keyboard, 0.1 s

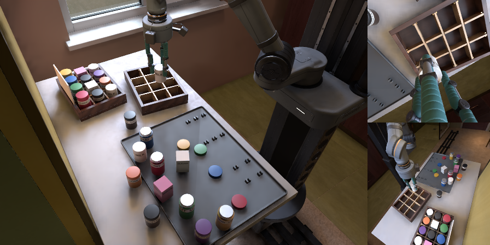R -80 624 891, 0 100 0, -65 0 76, 43. Camera 779, 1 72 70, 100 -2 0

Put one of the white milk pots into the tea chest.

> a2 f2 w23 q1 x4
